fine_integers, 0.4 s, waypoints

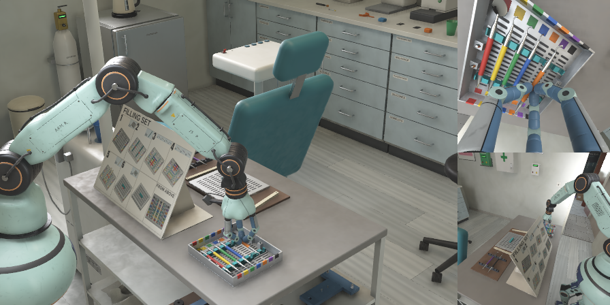R 441 -375 53, 10 0 -100, 100 -1 10, 3, tips 0 -11 145, 7 5 145, -7 5 145. Base. Camera -466 -1467 1015, 56 70 -44, 77 -63 -3
44055,-37500,5295,21853,21538,1040,305,0,-1119,14540,697,520,14468,-703,511,14458,0,0,0

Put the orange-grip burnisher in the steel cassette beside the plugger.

44045,-37430,4889,21850,21530,1015,0,0,-916,14415,403,220,14265,-409,213,14257,-3,22,0
